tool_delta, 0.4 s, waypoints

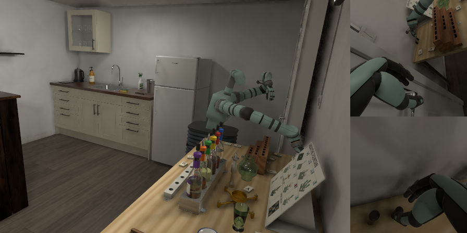R 816 574 1247, 24 97 5, 20 0 -98, 31, tips 13 17 104, 18 61 105, 3 61 105. L 803 288 1881, 0 100 0, -23 0 97, 32, tips 13 -17 105, 18 -62 105, 3 -62 106. Base. Camera 1448, 2 25 97, 100 -6 0

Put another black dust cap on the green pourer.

R493500528500500500489t500505500i500494500m500493500 L500500500t500500500m500500500 B500500500
